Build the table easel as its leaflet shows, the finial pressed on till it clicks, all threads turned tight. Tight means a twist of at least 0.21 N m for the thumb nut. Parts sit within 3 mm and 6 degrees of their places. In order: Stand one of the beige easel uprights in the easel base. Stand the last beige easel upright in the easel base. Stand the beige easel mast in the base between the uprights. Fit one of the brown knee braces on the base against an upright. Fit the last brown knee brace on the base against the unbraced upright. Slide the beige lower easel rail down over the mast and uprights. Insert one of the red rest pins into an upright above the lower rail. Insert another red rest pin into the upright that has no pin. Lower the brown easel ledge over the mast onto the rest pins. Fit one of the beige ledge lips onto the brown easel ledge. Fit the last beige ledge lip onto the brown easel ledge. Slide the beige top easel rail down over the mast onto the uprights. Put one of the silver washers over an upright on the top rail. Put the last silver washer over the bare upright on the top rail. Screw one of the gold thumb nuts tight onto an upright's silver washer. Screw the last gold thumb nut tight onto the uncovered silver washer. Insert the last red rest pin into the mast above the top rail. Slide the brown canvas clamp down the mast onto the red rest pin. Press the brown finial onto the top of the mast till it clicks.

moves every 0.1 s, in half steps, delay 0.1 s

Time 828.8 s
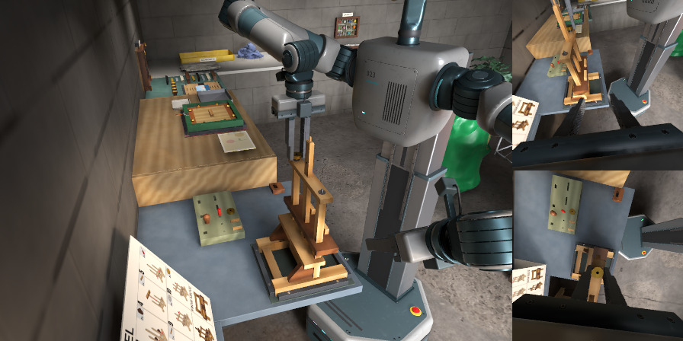C531 R529614455500600500599500514026e491527529 L568628385481566573597500526060e662590364

R500498503500628500500
R500498503500628500500
R502498504500628500500
R502498504499626501500e538452492
R500498503500626500500
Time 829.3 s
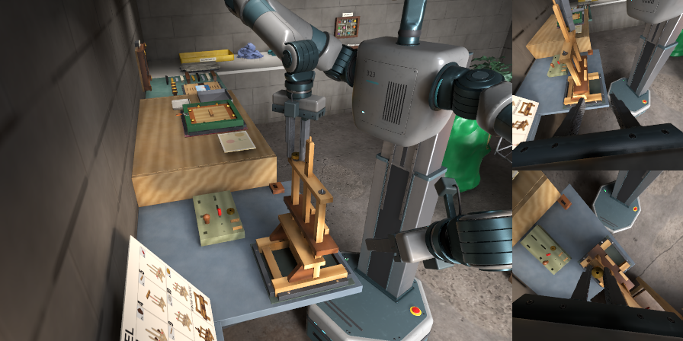C531 R529614455500600500570500429026e498517529 L568628385481566573597500526060e662590364

R500498503500628500500
R500498503500628500500
R500498503500628500500e552450486
R500498503500628500500
R500498503500628500500
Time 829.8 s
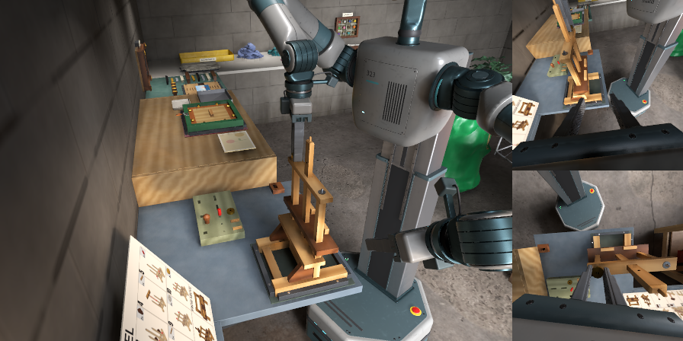C531 R529615455501600500485500401026e508506528 L568628385481566573597500526060e662590364

R500498503501620501500
R499498504501586501500
hold
hold
R499498504500504500500
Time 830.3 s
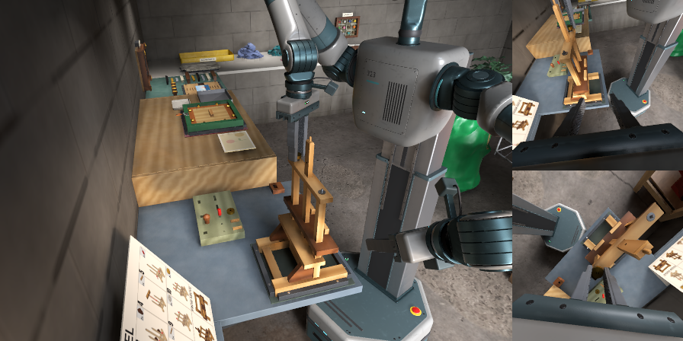C531 R529615455500600500435500424026e516500526 L568628385481566573597500526060e662590364

hold
R502498504
hold
R503498503500476500511
R502500504500434500500
R500500503500394500500
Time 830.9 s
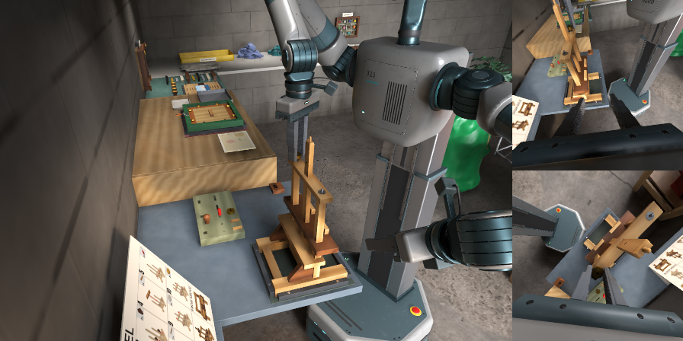C531 R529614455500600500440500420038e514502526 L568628385481566573597500526060e662590364

R499500504500372500500
R500498503500364500500
R500498503499364499500
R502498504499364499500
R500498503499364499500e453558505
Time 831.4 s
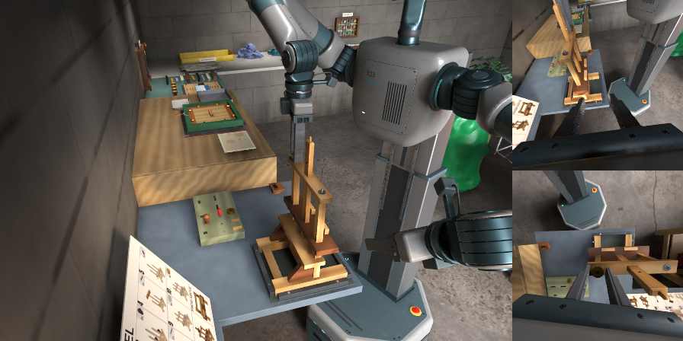C531 R529615455500600500527500404037e501513529 L568628385481566573597500526060e662590364

R500498503499362501500
R500498503499362501500
R502500504500362500500
R502500504500362500500e466554498
R500500503500362500500
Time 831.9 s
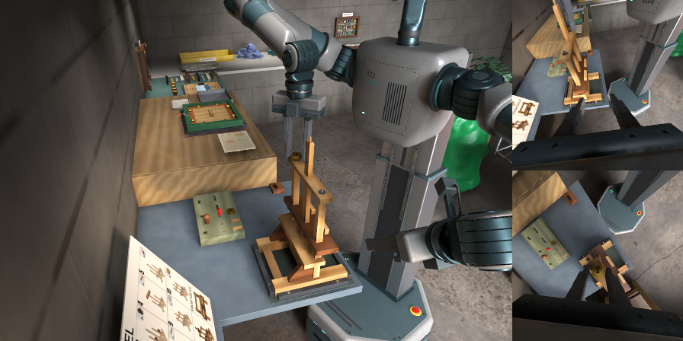C531 R529615455500600500596500471037e493524530 L568628385481566573597500526060e662590364

R500498503500362500500
R502498504500362500500e474550495
R502498504500362500500
R502498504500362500500
R500500503500362500500e481546493
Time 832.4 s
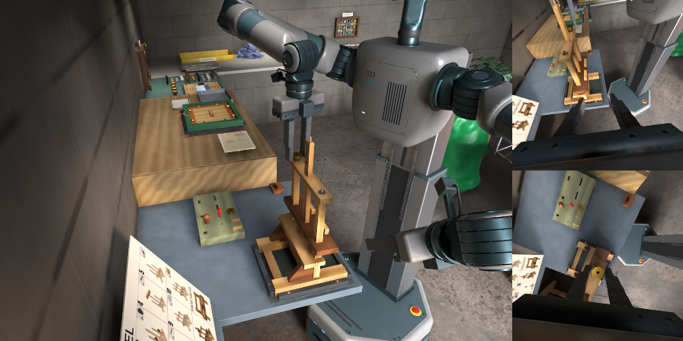C531 R529615455500600500576500565037e488534529 L568628385481566573597500526060e662590364

R500500503500362500500
R500498503500362500500
R503498503500362500500e487540493
R502498504500362500500
R502498504500362500500
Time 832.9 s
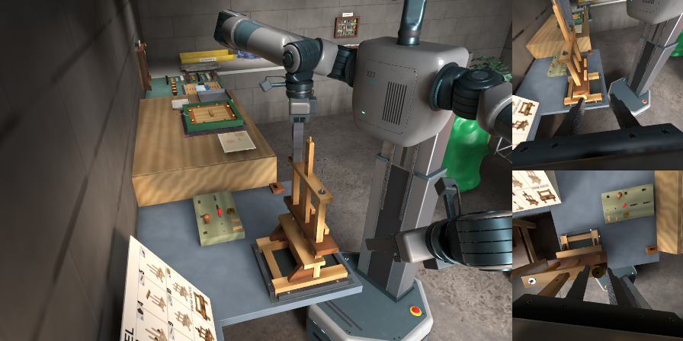C531 R529614455500600500476500597037e485542528 L568628385481566573597500526060e662590364

R502500504500362500500e491536492
R500498503500362500500
R500498503500362500500
R500498503500362500500
R500500503500362500500e496532490
